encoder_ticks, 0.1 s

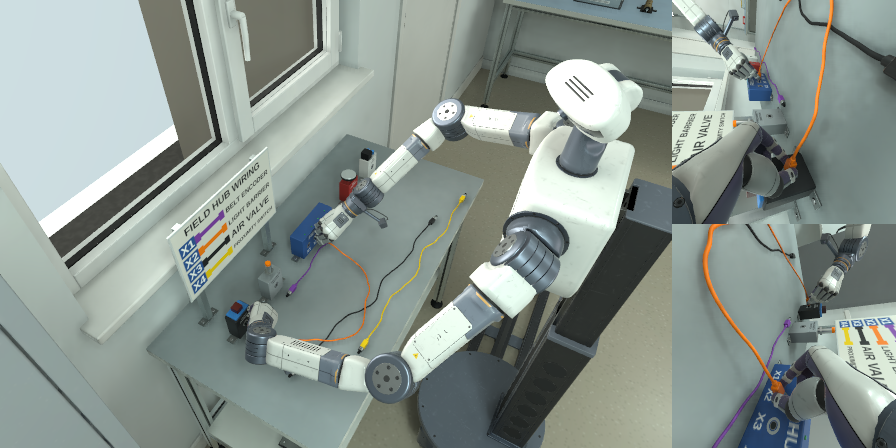R joints 76 14 -120 69 28 -7 13, 647 33 50, 62 1 -78, 0 100 1, 1, tips 18 36 124, 16 58 125, 6 45 63, -10 43 56, -22 42 51. L joints 31 45 -29 56 106 -53 -133, 642 403 50, 68 2 -74, -3 100 0, 1, tips 20 -36 124, 16 -58 125, 7 -45 62, -10 -43 56, -22 -42 51. Torso joints 782. Base. Camera 78 909 1201, 35 -60 -72, -86 -50 0
2917,2202,686,2833,2370,1963,2196,1,18,36,124,16,58,125,6,45,63,-10,43,56,-22,42,51,2403,2555,1717,2691,3249,1446,538,1,20,-36,124,16,-58,125,7,-45,62,-10,-43,56,-22,-42,51,782,0,0,2048

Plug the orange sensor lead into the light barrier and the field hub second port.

2915,2200,687,2824,2369,1960,2195,0,19,65,110,22,29,111,6,44,63,-10,43,56,-22,41,52,2407,2551,1717,2685,3246,1452,536,0,18,-64,111,22,-29,111,7,-46,62,-10,-43,56,-21,-42,51,782,0,0,2048
